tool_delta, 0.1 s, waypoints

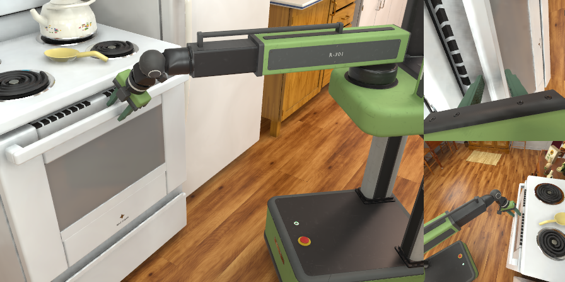R -289 631 1210, -53 75 39, 60 66 -45, 47. Camera 1451, 1 52 85, 100 -1 0

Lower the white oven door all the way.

R500502504497500500494
